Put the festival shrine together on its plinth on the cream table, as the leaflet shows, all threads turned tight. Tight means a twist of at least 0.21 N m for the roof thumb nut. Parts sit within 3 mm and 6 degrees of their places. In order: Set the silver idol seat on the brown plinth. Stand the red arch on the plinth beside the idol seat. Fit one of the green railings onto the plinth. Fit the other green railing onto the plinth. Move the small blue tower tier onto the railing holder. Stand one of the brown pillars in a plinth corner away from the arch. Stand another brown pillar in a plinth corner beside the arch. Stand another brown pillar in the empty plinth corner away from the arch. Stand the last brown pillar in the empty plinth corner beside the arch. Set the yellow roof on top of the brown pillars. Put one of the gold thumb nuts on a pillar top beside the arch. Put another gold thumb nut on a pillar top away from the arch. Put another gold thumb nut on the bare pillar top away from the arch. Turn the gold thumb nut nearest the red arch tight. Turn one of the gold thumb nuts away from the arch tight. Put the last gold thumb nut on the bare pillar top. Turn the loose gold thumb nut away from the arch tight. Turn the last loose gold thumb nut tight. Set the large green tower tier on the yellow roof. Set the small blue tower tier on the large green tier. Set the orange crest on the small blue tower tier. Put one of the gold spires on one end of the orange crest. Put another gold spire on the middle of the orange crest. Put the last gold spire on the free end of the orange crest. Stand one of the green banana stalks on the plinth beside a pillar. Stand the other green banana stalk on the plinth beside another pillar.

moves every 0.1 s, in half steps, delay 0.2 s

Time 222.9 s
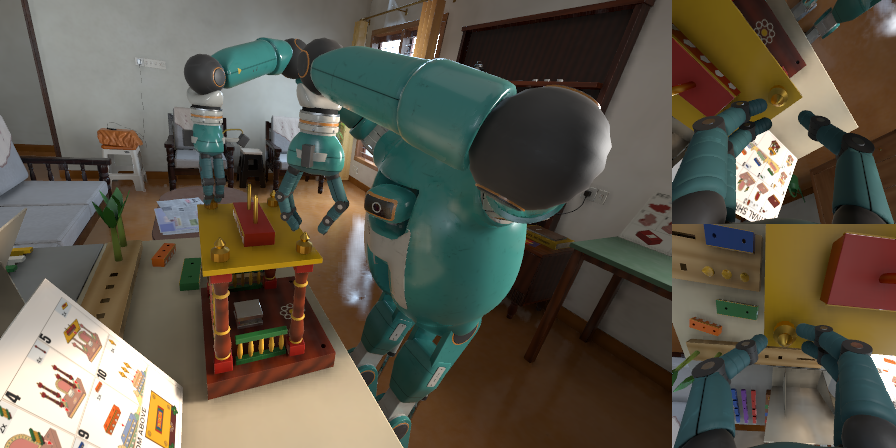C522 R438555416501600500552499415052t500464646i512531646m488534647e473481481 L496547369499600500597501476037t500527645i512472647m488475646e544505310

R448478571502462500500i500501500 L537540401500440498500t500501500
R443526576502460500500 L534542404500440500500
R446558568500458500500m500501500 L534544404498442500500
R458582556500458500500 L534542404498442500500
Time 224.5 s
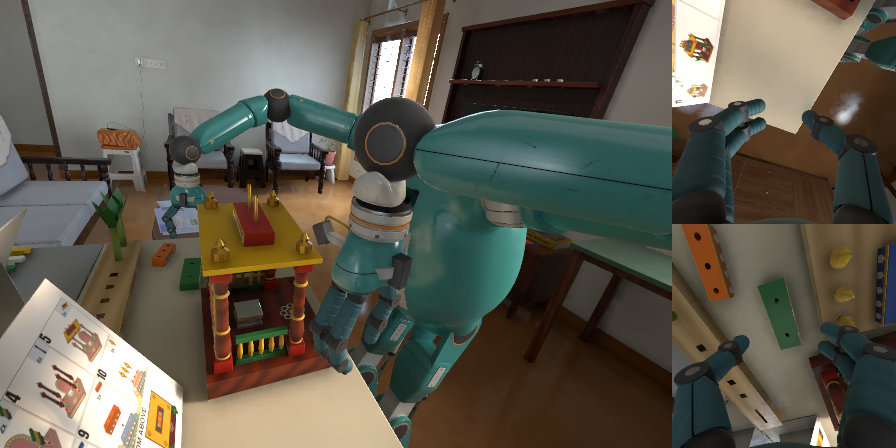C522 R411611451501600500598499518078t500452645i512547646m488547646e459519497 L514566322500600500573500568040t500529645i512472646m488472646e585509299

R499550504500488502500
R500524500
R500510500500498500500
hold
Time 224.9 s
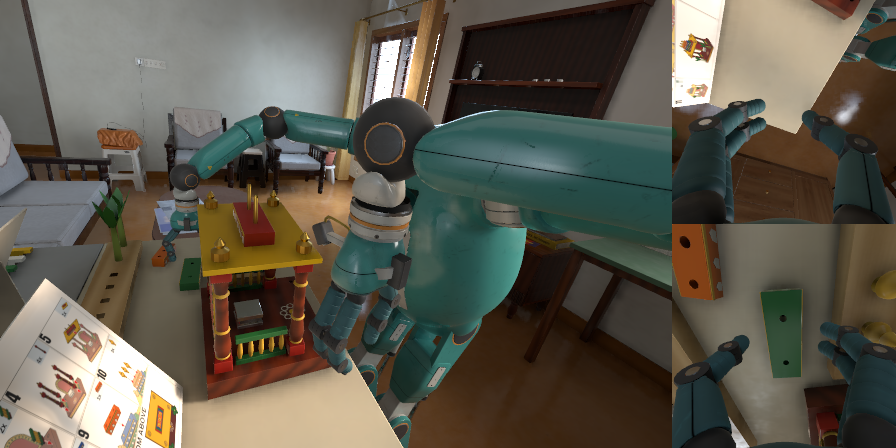C522 R411622453500600500596500529078t500452645i512547646m488547646e459527495 L514566321500600500573500568040t500529645i512472646m488472646e585509299

R500502500
hold
hold
hold
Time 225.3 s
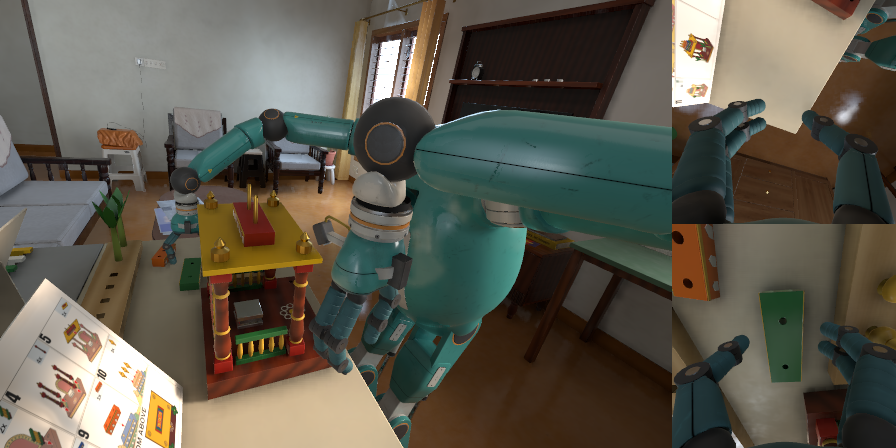C522 R411623452500600500595500530078t500452645i512547646m488547646e459527495 L514566321500600500573500568040t500529645i512472646m488472646e585509299

R500514500t500505500i500494500m500495500
R500528500
R500534500m500495500
R498528500t500504500i500495500m500495500
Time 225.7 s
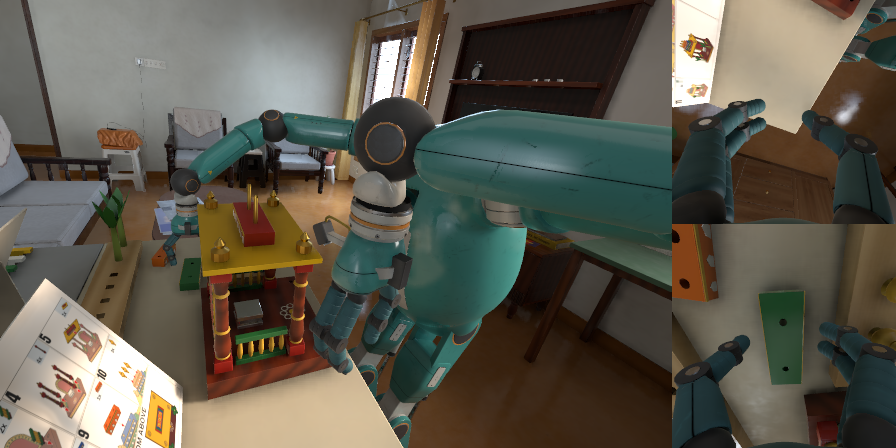C522 R411626452500600500596499530072t500455645i512544646m488544646e458529494 L514566321500600500573500568040t500529645i512472646m488472646e585509299

R498518500t500504500i500495500m500495500
R500506500t500505500i500495500m500495500
Rt500505500i500495500m500495500
Rt500505500i500495500m500495500
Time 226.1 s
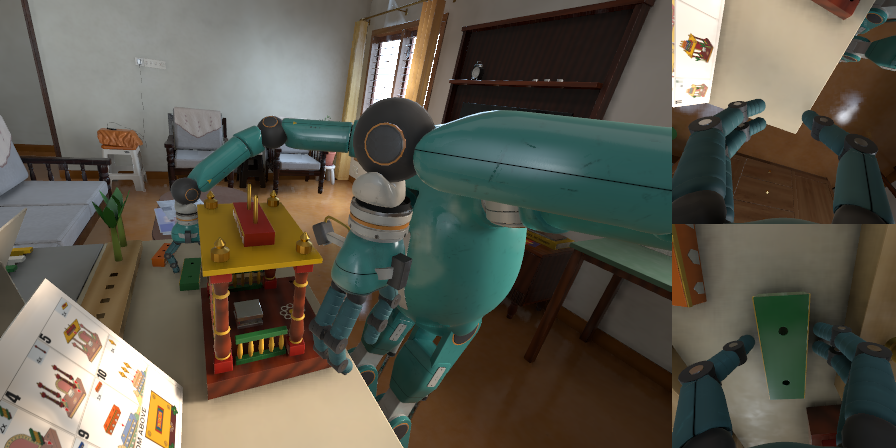C522 R410630452500600500596499530062t500460645i512538646m488539646e458532493 L514566321500600500573500568040t500529645i512472646m488472646e585509299

Rt500505500i500495500m500495500
Rt500505500i500495500m500495500
Rt500505500i500496500m500495500
Rt500505500i500496500m500495500
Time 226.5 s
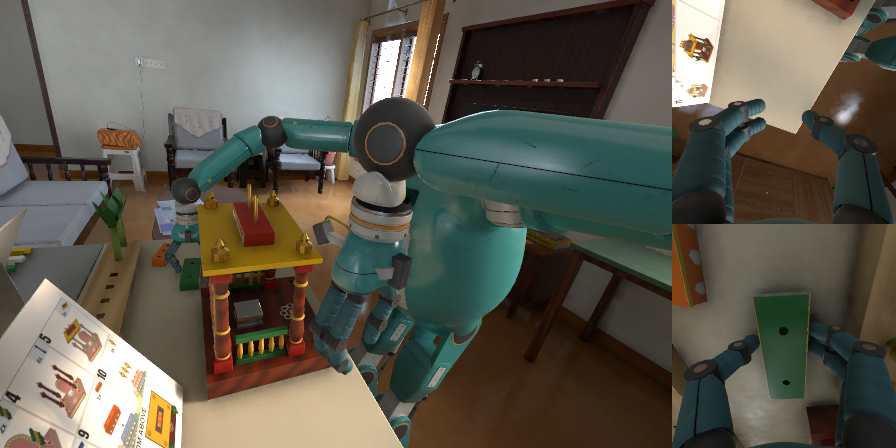C522 R410630452500600500596500530051t500465645i512533646m488533646e458532493 L514566321500600500573500568040t500529645i512472646m488472646e585509299

Rt500505500i500496500m500495500
Rt500501500i500500501m500499500
Rt500507498i500495499m500495499
Rt500514496i500490498m500490498
R500496500t500518495i500486497m500486497
R500470500i500487497e501474504
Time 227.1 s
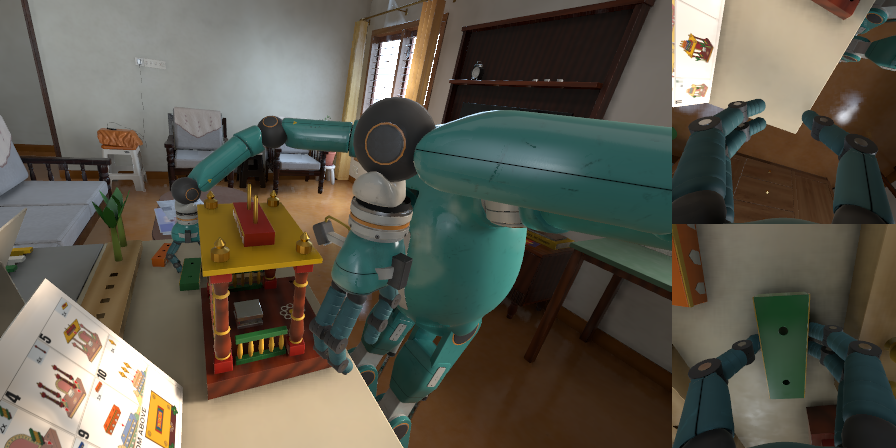C522 R410630453500600500596500530044t500470645i512530646m488530647e458532493 L514566321500600500573500568040t500529645i512472646m488472646e585509299

R500440500t500518495i500486496m500485496e502454511
R500412500e505440519
R502402502i500486497e507440521
R500394500e511438522
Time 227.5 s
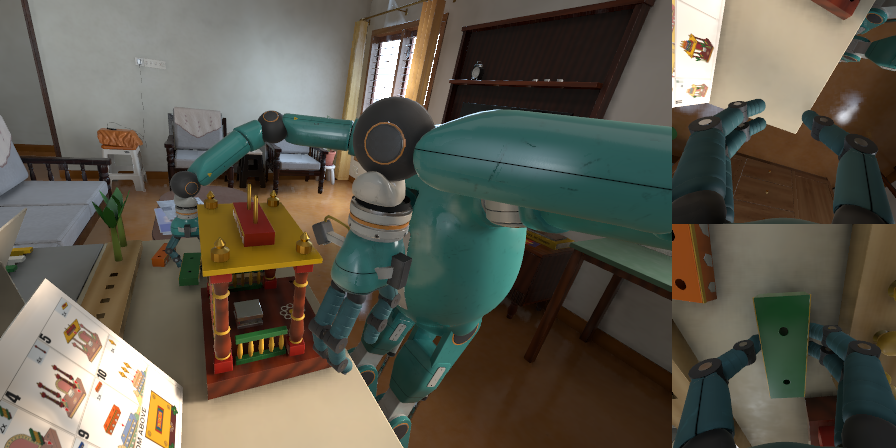C522 R410618453500600500595500530043t500470645i512530646m488530646e459523496 L514566321500600500573500568040t500529645i512472646m488472646e585509299

R500394500e511440518
R502396500
R502394500
R500392500
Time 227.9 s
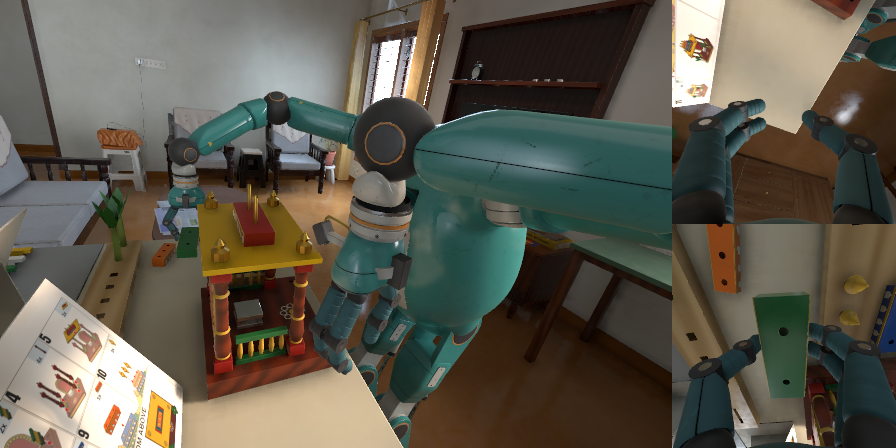C522 R410596453500600500596500530043t500470645i512530646m488530646e461511500 L514566321500600500573500568040t500529645i512472646m488472646e585509299

R500394500
R502394498
R505396495
R514398486
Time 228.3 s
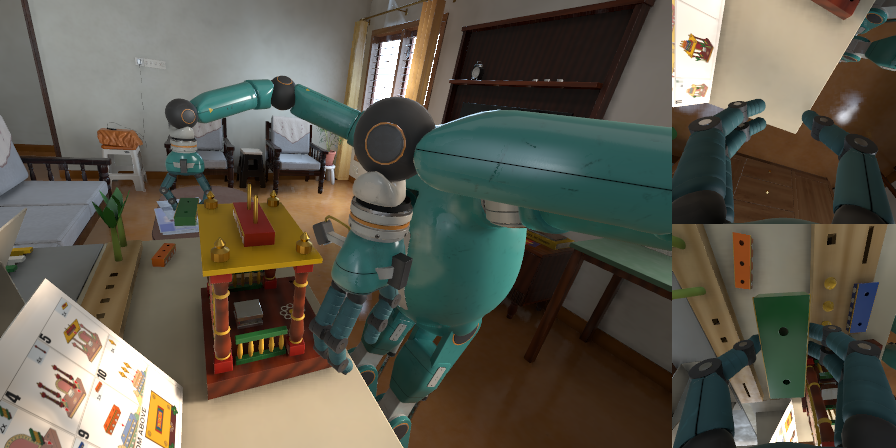C522 R411573452500600500596500530043t500470645i512530646m488530646e465501502 L514566322500600500573500568040t500529645i512472646m488472646e585509299

R527406474500498500500e518454489
R543420458e519454485
R556434444500498500500
R565452436500496498500
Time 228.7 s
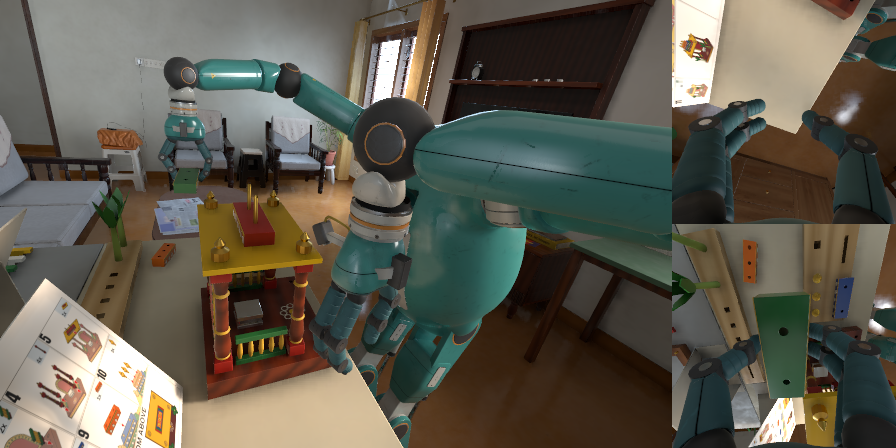C522 R415554448500600500595500530043t500470645i512530646m488530646e468491501 L514566322500600500573500568040t500529645i512472646m488472646e585508299

R568460432
R570464430500496500500
R572466429500496500500
R572466429500496500500
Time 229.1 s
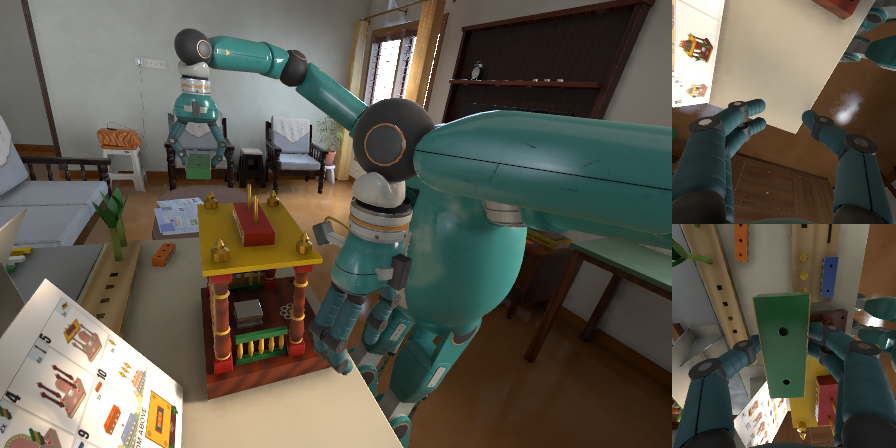C522 R430543433500600500594500533043t500470645i512530646m488530646e471485495 L514566321500600500573500568040t500529645i512472646m488472646e585509299

R572466431500496500500e517468456
R572466431
R570468430498496498500
R570470428
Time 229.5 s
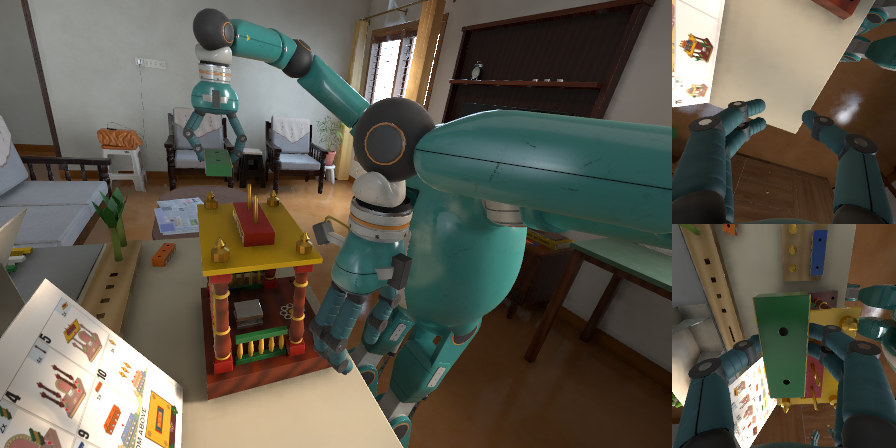C522 R444537419500600500594500535043t500470645i512530646m488530646e475478486 L514566321500600500573500568040t500529645i512472646m488472646e585509299

R572476429500498500500
R560502441
R548528453
R527538474
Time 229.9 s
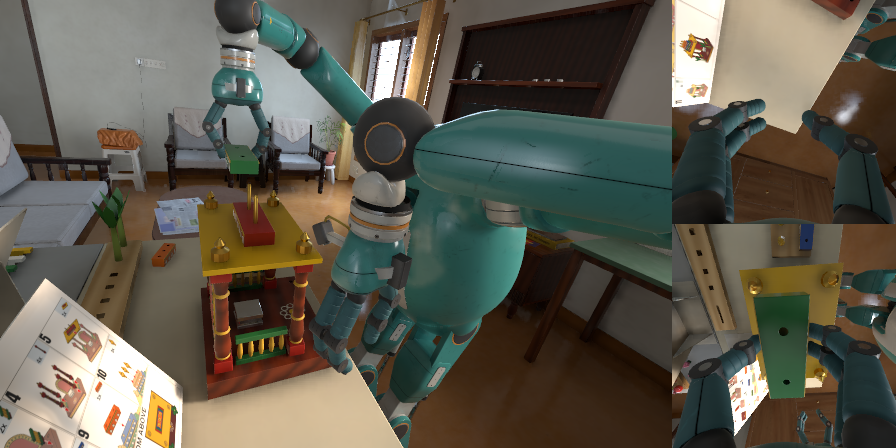C522 R460531404500600500593500537043t500470645i512530646m488530646e478475476 L514566321500600500573500568040t500529645i512472646m488472646e585509299

R508532491
R500520500
R500508502498498498500 L500500500
Re504494501
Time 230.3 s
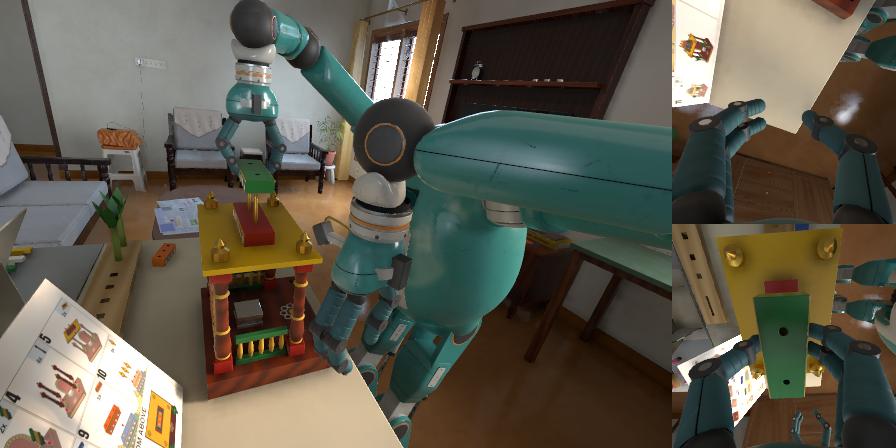C522 R464539400500600500593500537043t500470645i512530646m488530646e477477473 L514566322500600500573500568040t500529645i512472646m488472646e585509299

R500500500500500500500
hold
hold
hold
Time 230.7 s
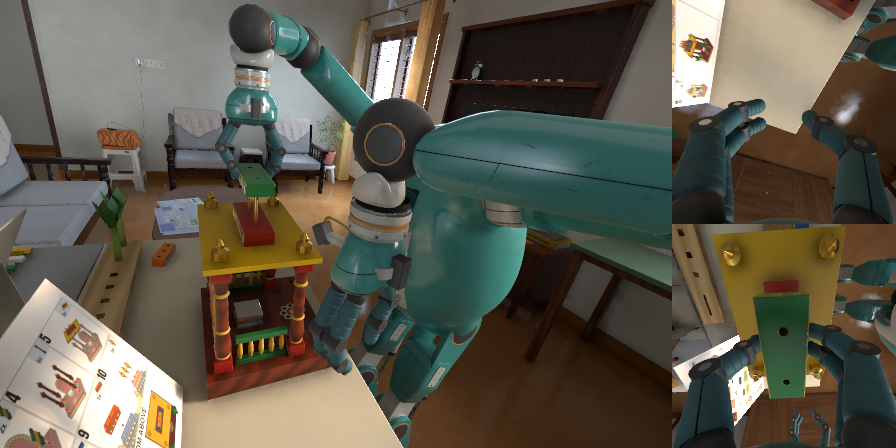C522 R465539400501600500593499538043t500470645i512530646m488530646e478476473 L514566321500600500573500568040t500529645i512472646m488472646e585509299

R496504499498500500500
R496508499
R496510499
R498510500
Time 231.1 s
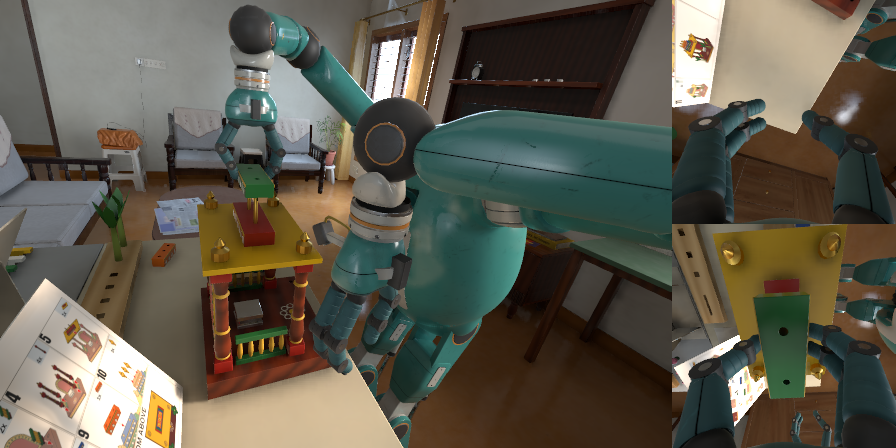C522 R464540400501600499593500538043t500470645i512530646m488530646e478476473 L514566321500600500573500568040t500529645i512472646m488472646e585509299

R500514500
R502516500
R500522500
R498528500
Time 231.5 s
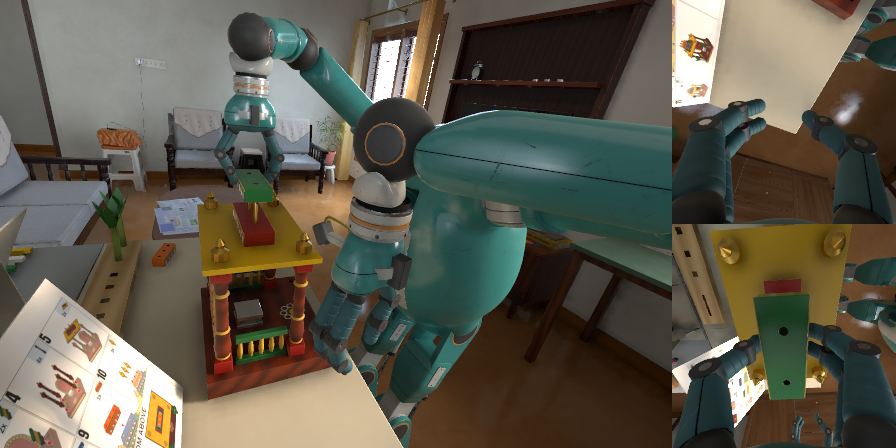C522 R464543399501600499593500538042t500470645i512530646m488530646e477477473 L514566321500600500573500568040t500529645i512472646m488472646e585509299

R500532500
R500532500
R498530500
R498528500
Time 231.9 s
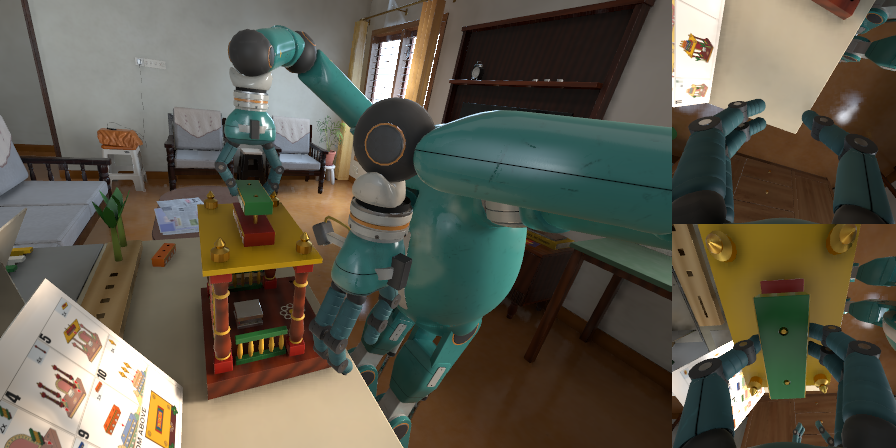C522 R464550400501600499593500538042t500470645i512530646m488530646e475480473 L514566321500600500573500568040t500529645i512472646m488472646e585509299

R500524500
R500522500
R500514500
hold
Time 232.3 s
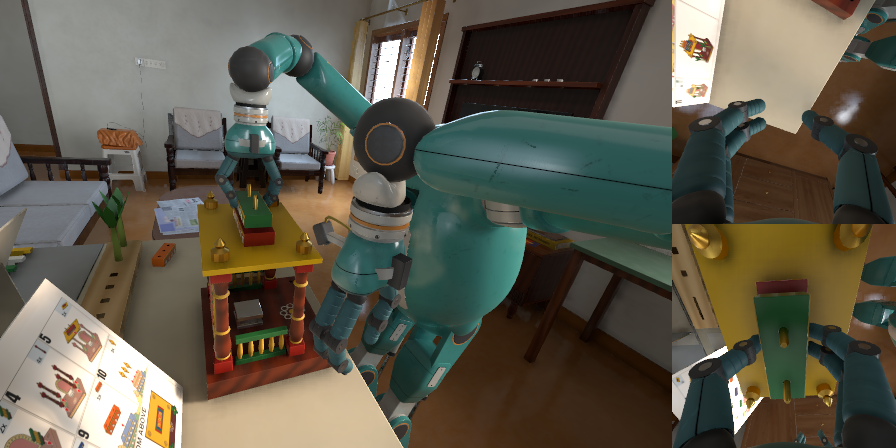C522 R464555399501600499593500538042t500470645i512530646m488530646e474482472 L514566321500600500573500568040t500529645i512472646m488472646e585509299

hold
Rt500513497i500489498m500489498
Rt500504499i500496499m500496499
R498500500t500499500i500501500m500501500
R498494500t500498500i500502500m500502500
R500474502t500497500i500503500m500503500
R497450506t500496500i500504500m500504500
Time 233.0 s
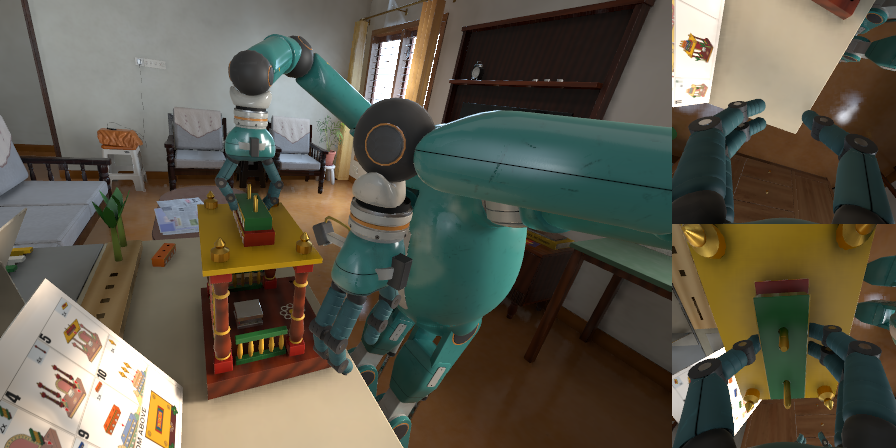C522 R464555399501600499593499538046t500468645i512532646m488532646e474482472 L514566321500600500573500568040t500529645i512472646m488472646e585509299

R481442527t500488500i500512500m500512500
R463448553t500488500
R448470573t500491500i500508500m500508500
R442496584
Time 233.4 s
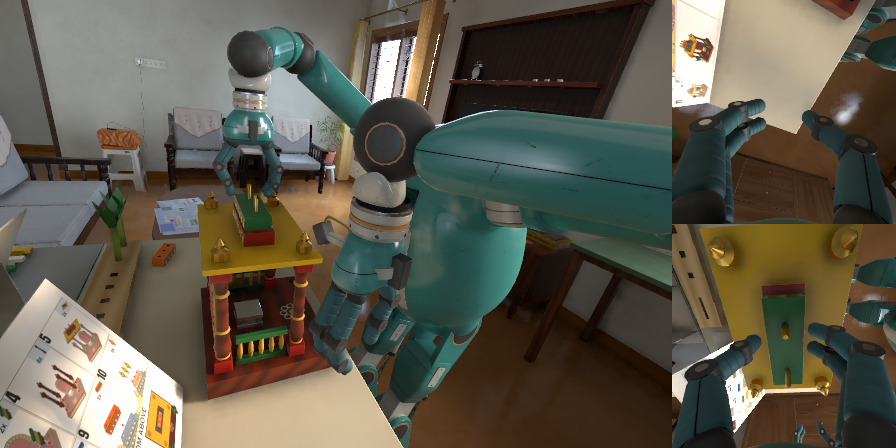C522 R460544405501600499593500538065t500459645i512541647m488541647e475479479 L514566321500600500573500568040t500529645i512472646m488472646e585509299

R445520588500502500500
R456532586e495514570
R468548584502502500500
R479560578502502500500
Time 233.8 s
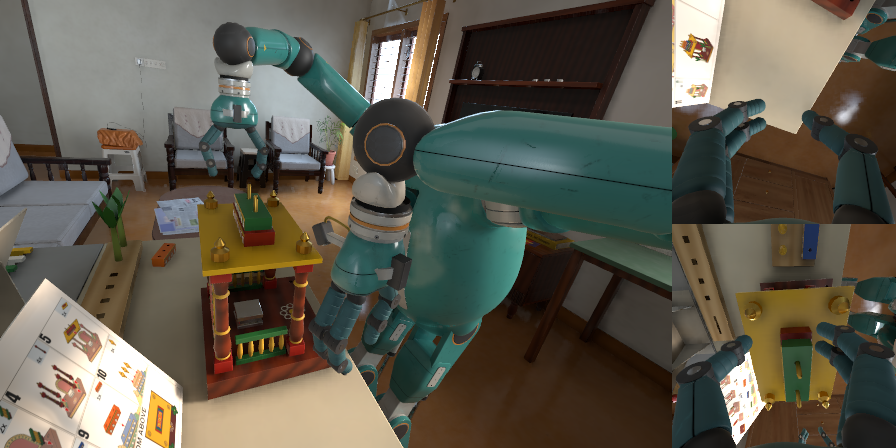C522 R450545421501600498593500537071t500455645i512543646m488543647e473481494 L514566321500600500573500568040t500529645i512472646m488472646e585509299

R490572573
R499578569500502500500
R508582564500504500500
R513584559e503526545
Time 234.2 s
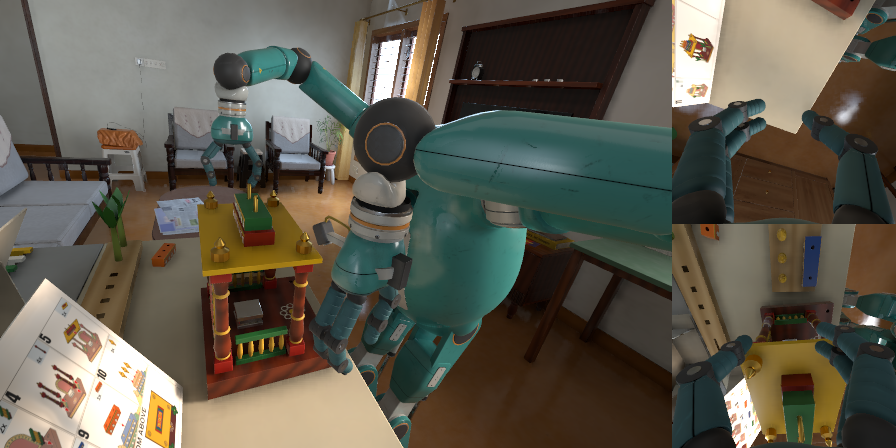C522 R446561440501600499594500535071t500455645i512543646m488543647e472487508 L514566321500600500573500568040t500529645i512472646m488472646e585509299

R515588555e502528539
R516586553500502500500e502530539
R519592556e500532535
R517588556
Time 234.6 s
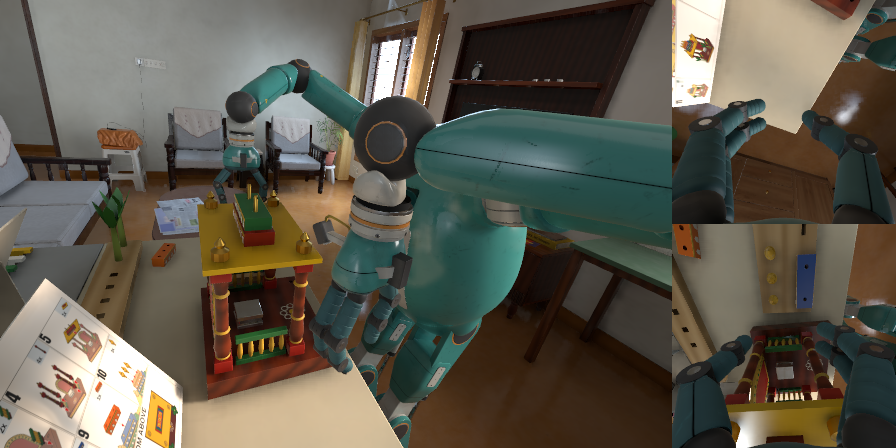C522 R449577450500600499594500534071t500455645i512543646m488543647e473494517 L514566321500600500573501568040t500529645i512472646m488472646e585508299

R516586551
R517592547502502500500
R512590536
R510586526e485534495
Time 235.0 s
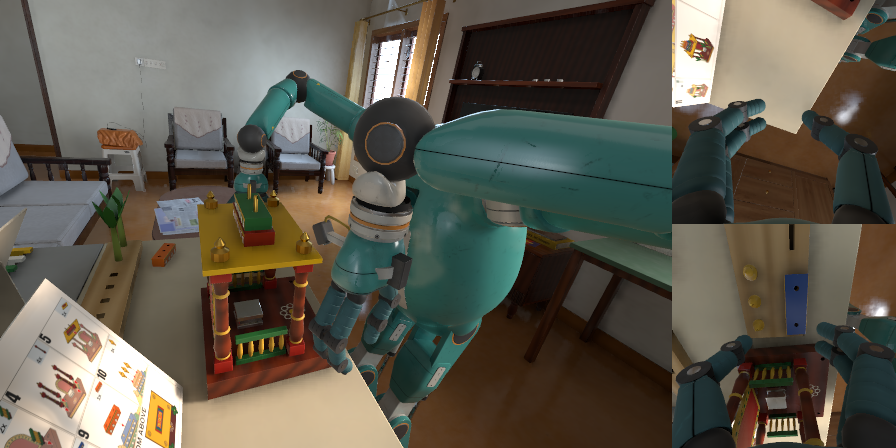C522 R452597462501600499594499533071t500455645i512543646m488543647e472501523 L514566321500600500573500568040t500529645i512472646m488472646e585509299

R506568513e485526490
R501548506e488520488
R498522500
R502512500
